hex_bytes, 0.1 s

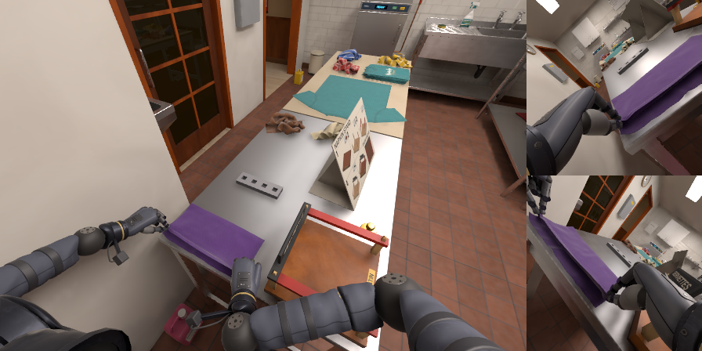R -63 655 249, -2 92 39, 1 -39 92, 0, tips 13 43 125, 20 51 126, 6 45 63, -10 43 56, -22 42 51. L -344 656 404, 24 92 31, -56 40 -73, 0, tips 15 -39 126, 19 -51 126, 6 -45 63, -10 -43 56, -22 -42 50. Base. Head 14 45. Camera 695, 0 71 71, 100 0 0

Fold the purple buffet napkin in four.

8077E581A7F77FF800FF980080080080080080080080080080080080080080080080381A818800800800FFF800800800800800800800800800800800800800800800800800800800800
